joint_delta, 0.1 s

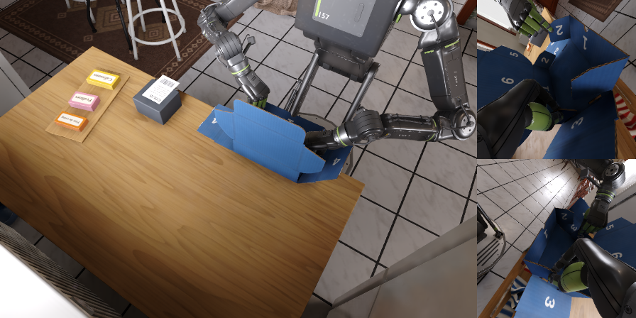R joints 26 42 -32 124 73 -82 -39, 354 -124 84, 10 -1 -99, 0 100 -1, 0, tips 15 37 125, 17 50 125, 6 43 71, -10 40 63, -21 39 57. L joints 26 42 -39 117 59 -62 -42, 429 110 55, 35 -1 -94, -12 99 -5, 0, tips 15 -43 124, 16 -53 126, 7 -45 63, -10 -43 56, -22 -42 51. Torso joints 403. Base. Camera 981 212 918, -44 -28 -85, -54 84 0

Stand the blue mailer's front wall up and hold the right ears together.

R512492498473514494491501t502514495i502491497m500500498r500500497l500500498 L501498498495502498498500t511466480i509537477r500500500l501500500 B500500500
